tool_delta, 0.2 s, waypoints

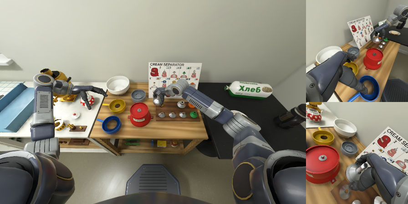R 35 559 448, -18 98 -9, -44 1 90, 62, tips 15 8 125, 24 85 125, 6 85 125, -10 43 56, -22 42 51. L -330 481 379, 48 82 -31, -55 0 -83, 96, tips 15 12 123, 21 -106 124, 4 -106 125, -13 -107 122, -28 -104 102. Base. Head 0 52. Camera 710, 0 79 61, 100 0 0

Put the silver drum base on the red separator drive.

R591507518502501491486t502525497i499485499m500486498r500500500l500500500 L500500500t500500500i500500500m500500500 B500500500 E501500
